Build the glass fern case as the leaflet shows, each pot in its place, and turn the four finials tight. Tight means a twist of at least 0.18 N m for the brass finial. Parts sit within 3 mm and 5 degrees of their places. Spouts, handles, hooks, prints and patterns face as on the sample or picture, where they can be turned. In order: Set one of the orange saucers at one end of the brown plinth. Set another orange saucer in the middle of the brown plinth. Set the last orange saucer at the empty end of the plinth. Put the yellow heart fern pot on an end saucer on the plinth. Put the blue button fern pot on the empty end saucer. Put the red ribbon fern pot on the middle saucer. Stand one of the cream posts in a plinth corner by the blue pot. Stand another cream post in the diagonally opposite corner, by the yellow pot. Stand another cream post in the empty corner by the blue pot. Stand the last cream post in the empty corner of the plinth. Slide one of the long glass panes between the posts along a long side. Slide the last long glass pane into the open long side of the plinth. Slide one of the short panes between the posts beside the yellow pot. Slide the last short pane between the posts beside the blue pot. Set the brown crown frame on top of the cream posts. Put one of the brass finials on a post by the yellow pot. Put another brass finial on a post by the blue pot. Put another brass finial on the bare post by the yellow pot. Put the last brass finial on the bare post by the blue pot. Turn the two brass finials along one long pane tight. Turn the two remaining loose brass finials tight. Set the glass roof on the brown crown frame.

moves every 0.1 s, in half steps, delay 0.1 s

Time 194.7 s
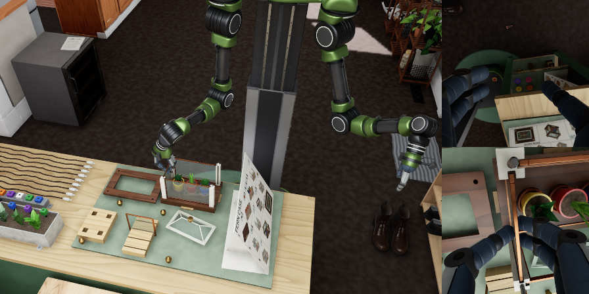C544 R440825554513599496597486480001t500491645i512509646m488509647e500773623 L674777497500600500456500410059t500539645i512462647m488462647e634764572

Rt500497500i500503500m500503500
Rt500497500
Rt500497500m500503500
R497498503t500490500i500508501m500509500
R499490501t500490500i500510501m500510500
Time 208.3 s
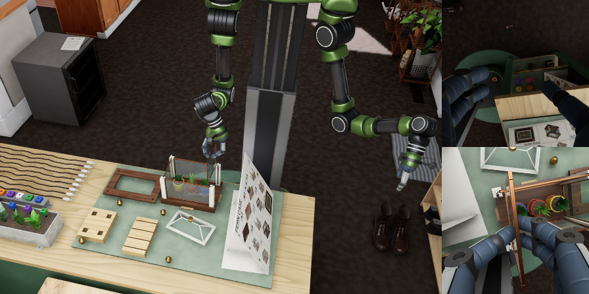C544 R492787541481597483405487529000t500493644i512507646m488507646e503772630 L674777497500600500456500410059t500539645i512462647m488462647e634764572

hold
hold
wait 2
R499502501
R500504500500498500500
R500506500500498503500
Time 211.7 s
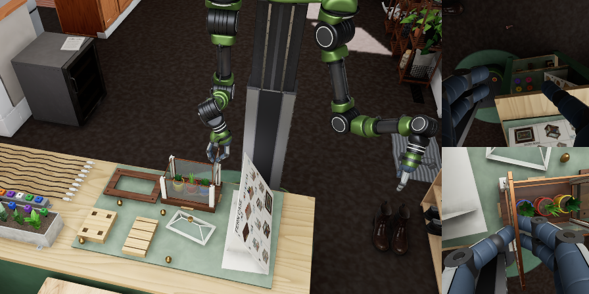C544 R496795543482597483404486523000t500493644i512507646m488507646e504772635 L674777497500600500456500410059t500539645i512462647m488462647e634764572

R499506501
R499514501
R499530501
R497542503
R497556503i500477487m500478488
R497566503500502500500
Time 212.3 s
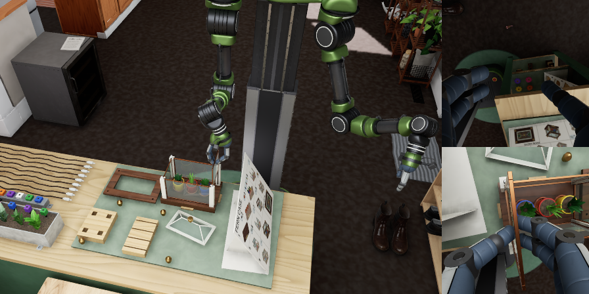C544 R496799543482597483404486523000t500493644i512507646m488507646e504772637 L674777497500600500456500410059t500539645i512462647m488462647e634764572

R497572503
R497574503
R497574503
R497572503
R497566503
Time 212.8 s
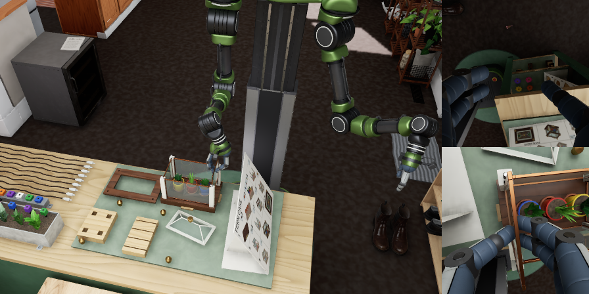C544 R495814543481597484404485523000t500493644i512507646m488507646e505771640 L674777497500600500456500410059t500539645i512462647m488462647e634764572

R497560503497502500500
R500548503
R500538503
R500526503
R497518503
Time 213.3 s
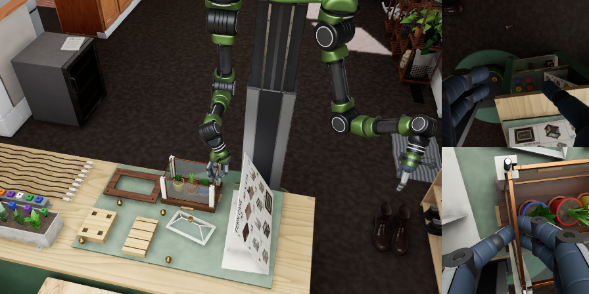C544 R495824543481597483404486524000t500493644i512507646m488507646e505771641 L674777497500600500456500410059t500539645i512462647m488462647e634764572

R499510501
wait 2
Rt500517491i500482491m500483491
Rt500506498i500494498m500494498
Rt500499500i500501500m500501500
Rt500498500i500502500m500502500
Rt500497500i500503500m500503500
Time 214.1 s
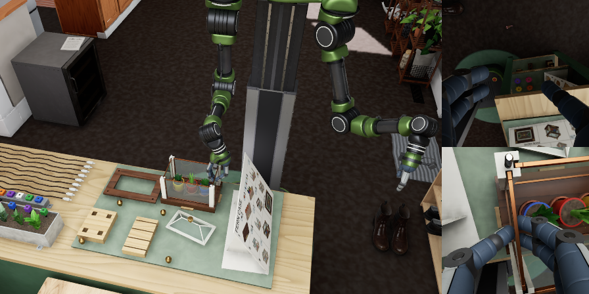C544 R495825542481597483404486525000t500491645i512508647m488508646e505771641 L674777497500600500456500410059t500539645i512462647m488462647e634764572

Rt500496500i500504500m500504500
Rt500495500i500505500m500504500
hold
Ri500502500m500502500
Rt500499501
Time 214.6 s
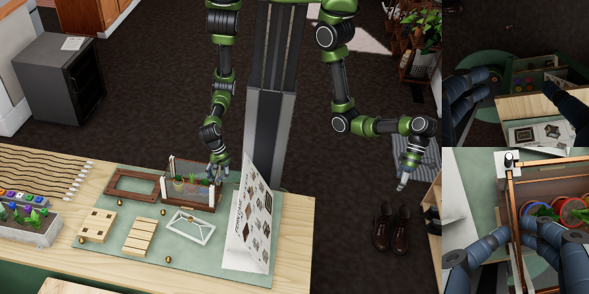C544 R495826542481597483404486525011t500486645i512514646m488513646e505771641 L674777497500600500456500410059t500539645i512462647m488462647e634764572

Rt500495501i500505500m500505500
R497496503t500492500i500508500m500509500
R497486503
R497468503m500505500
R497454503t500498500
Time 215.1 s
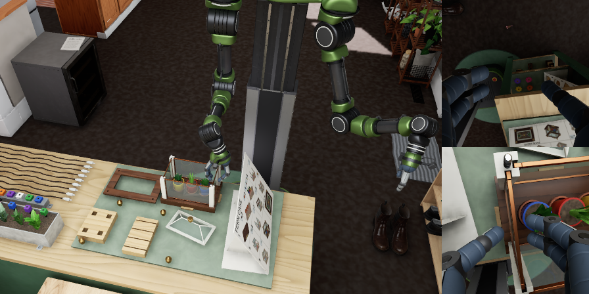C544 R495823543481597483404486524027t500477645i512521647m488522646e505771641 L674777497500600500456500410059t500539645i512462647m488462647e634764572

R489444500501504499500
R479444496500508497500t500495500i500505500m500504500
R457454493501518496500t500490500i500510500m500510500
R436468489500526494500m500509500
R412480489498536493500
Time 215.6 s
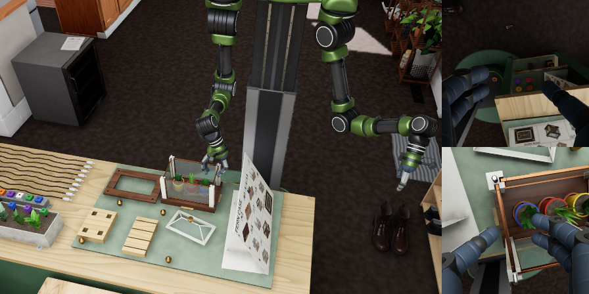C544 R491814542482597484405487530041t500470645i512528647m488528647e505771640 L674777497500600500456500410059t500539645i512462647m488462647e634764572

R395488489497542492500
R384492492497546492500
R381496495497550492500
R380496497496550493500
R378498498496550493500
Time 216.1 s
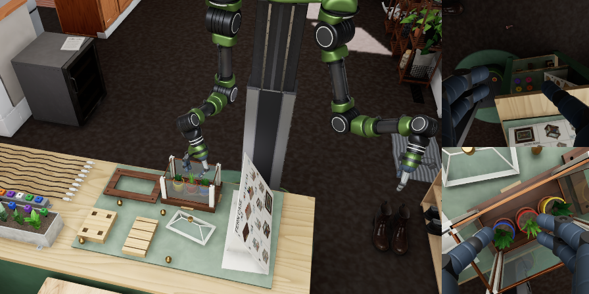C544 R470811540484598488418494557048t500467645i512532647m488532647e505772632 L674777497500600500456500410059t500539645i512462647m488462647e634764572

R377500497496550493500
R377502497497550492500
R378510495497550492500
R378520495497550492500
R380536497497550492500
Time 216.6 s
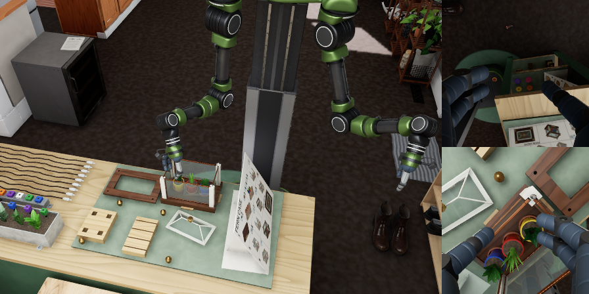C544 R443812538487599491446500584048t500467645i512532647m488532647e498772621 L674777497500600500456500410059t500539645i512462647m488462647e634764572

R383552499498550490500
R387566504500550492500
R388578508501550490500
R393586512501550490500
R393590515501550490500
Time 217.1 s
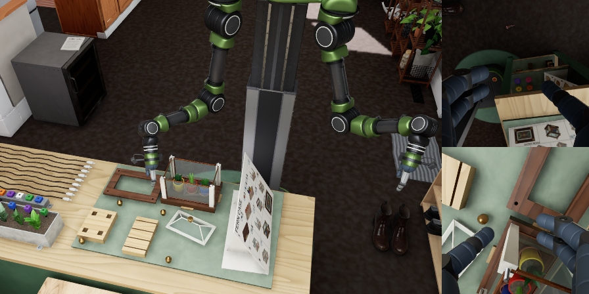C544 R420825539492600495478503597048t500467645i512532647m488532647e487771613 L674777497500600500456500410059t500539645i512462647m488462647e634764572

R396592517503550491500
R399592517504550490500
R407586517505546491500
R420574515504540493500
R438556513501530496500
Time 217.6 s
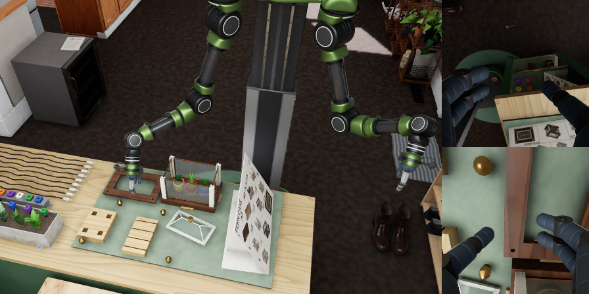C544 R402841541498600499509501600048t500467645i512532647m488532647e476767607 L673777497500600500456500410059t500539645i512462647m488462647e634764572

R458540510500522497500
R475524506
R489512503500506500500
hold
hold
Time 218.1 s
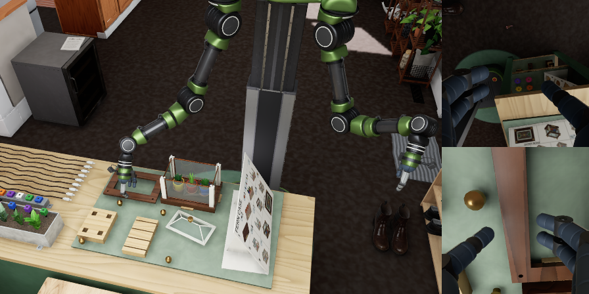C544 R395847543500600500521500598048t500467645i512532647m488532647e467763604 L673777497500600500456500410059t500539645i512462647m488462647e634764572

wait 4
R501502501
hold
hold
R500508500
R500516500
R499526501
R499534501
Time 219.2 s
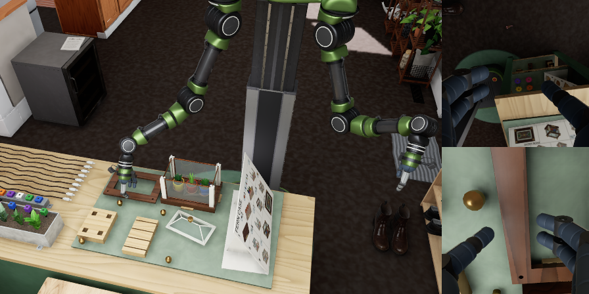C544 R395848543500600500521500598048t500467645i512532647m488532647e467763603 L673777497500600500456500410059t500539645i512462647m488462647e634764572

R497538500
R497536500
R499530501
R499520501500500500500
R500512503
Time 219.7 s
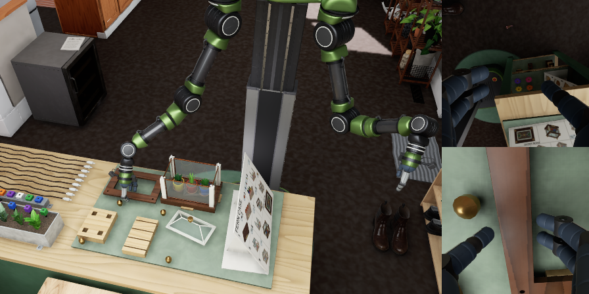C544 R395855542500600500521500598048t500467645i512532647m488532647e463761601 L673777497500600500456500410059t500539645i512462647m488462647e634764572

hold
hold
Rt500504500i500496500m500496500
Ri500495500m500495500
Rt500504500i500495500m500495500
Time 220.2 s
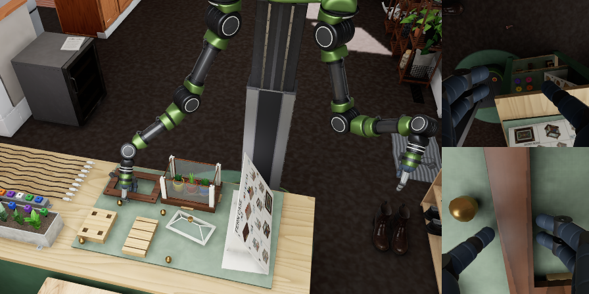C544 R395856543500600500521500598045t500468645i512530647m488530647e463761601 L673777497500600500456500410059t500539645i512462647m488462647e634764572

Rt500505500i500495500m500495500
Ri500495500m500495500
Rt500504500i500495500m500495500
Rt500500501i500499500m500499500
Rt500510497i500492498m500493498
Rt500522492i500485495m500485495
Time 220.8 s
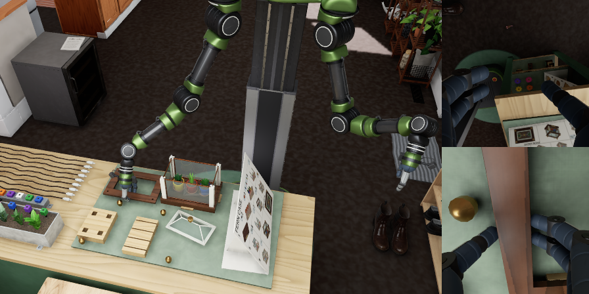C544 R395856543500600500521500598035t500473646i512525647m488525647e463761601 L673777497500600500456500410059t500539645i512462647m488462647e634764572

Rt500529487i500478492m500478492
Rt500527488
R500496500i500477492m500477492
R500488500500500500500
R500476500
R499462501
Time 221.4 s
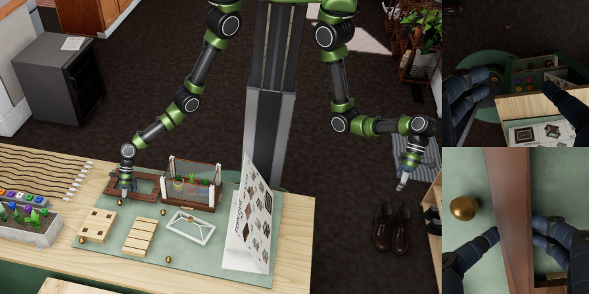C544 R395855543500600500521500598031t500476644i512524647m488524646e464761601 L673777497500600500456500410059t500539645i512462647m488462647e634764572

R497446503
R494432503500498500500
R494418503
R494406503500496500500
R497390503
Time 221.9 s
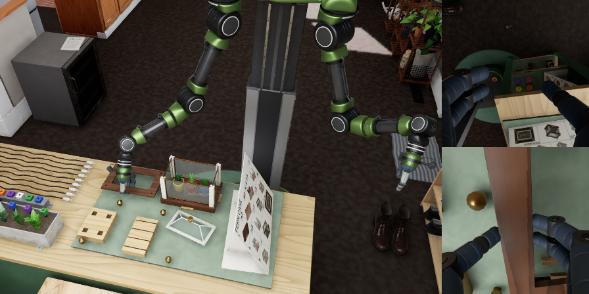C544 R394842543500600500520501598031t500477644i512524647m488524647e468764605 L673777497500600500456500410059t500539645i512462647m488462647e634764572

R502378504501496499500
R516370504501496499500
R533372503
R558384497
R582404492
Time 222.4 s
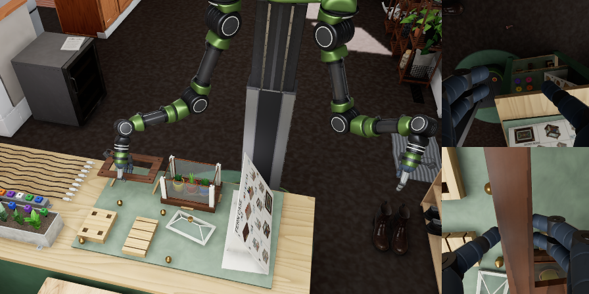C544 R396818543500600499518501598031t500477644i512524647m488524647e474766607 L673777497500600500456500410059t500539645i512462647m488462647e634764572

R607430485503502500500
R625454481501506499500t500524491i500476491m500476491
R637476477
R642490477500506500500
R644498479
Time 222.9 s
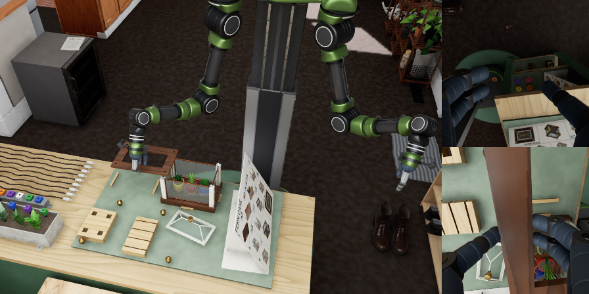C544 R416806540500600500520500598031t500477644i512524647m488524647e485770611 L673777497500600500456500410059t500539645i512462647m488462647e634764572

R644502479500504500500
R644506479
R642508480
R631508483
R616508485
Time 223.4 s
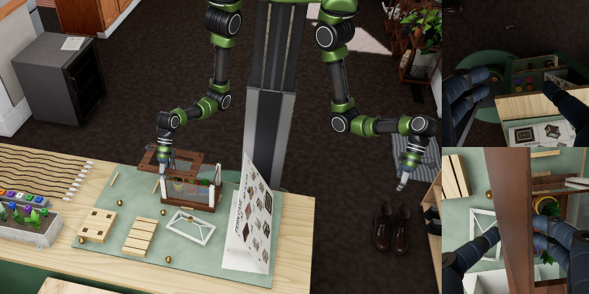C544 R446806535499600500522500598031t500477644i512524647m488524647e498772620 L674777497500600500456500410059t500539645i512462647m488462647e634764572

R589508490500498497500
R563508494
hold
R514502500
hold
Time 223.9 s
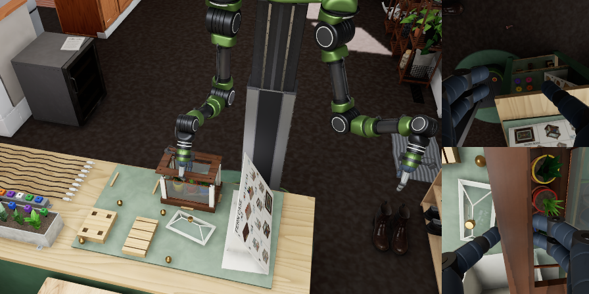C544 R463808532500600500521500598031t500477644i512524647m488524647e502773626 L674777497500600500456500410059t500539645i512462647m488462647e634764572

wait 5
R499500504
hold
hold
hold
R499502501503500500500i500475490
R499504501506500500500
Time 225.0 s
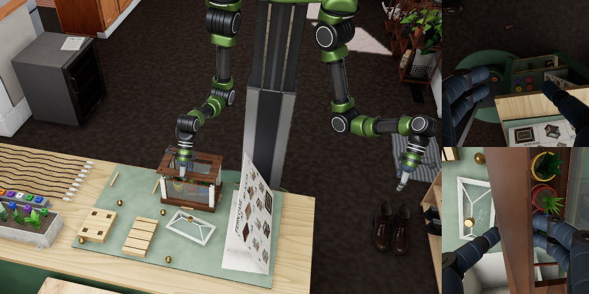C544 R464807532500600500521500598031t500477644i512524647m488524647e502773626 L674777497500600500456500410059t500539645i512462647m488462647e634764572

R499508501508500500500
R499510501510500498500
R500510503510500498500
R500508503
R500508503
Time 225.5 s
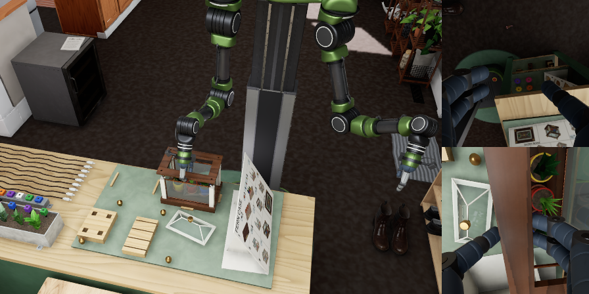C544 R464809532501600506521494598031t500477644i512524647m488524647e501773624 L674777497500600500456500410059t500539645i512462647m488462647e634764572

R499508501
R499512501
R499516501
R500518503
R500520503
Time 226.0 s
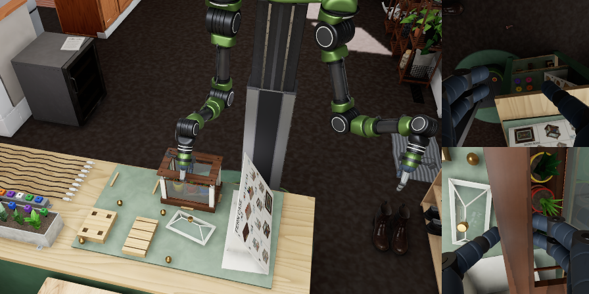C544 R464811532501600506521494598031t500477644i512524647m488524647e501773624 L674777497500600500456500410059t500539645i512462647m488462647e634764572

R500516503
R499512501
hold
hold
hold
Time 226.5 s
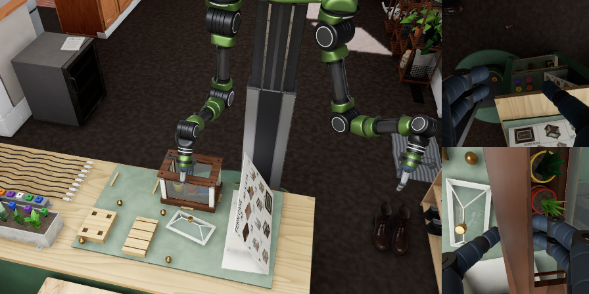C544 R464813532501600506521494598031t500477644i512524647m488524647e501773624 L674777497500600500456500410059t500539645i512462647m488462647e634764572

R500504503501502499500
hold
R499506501
R499506501
R499508501
R499508501
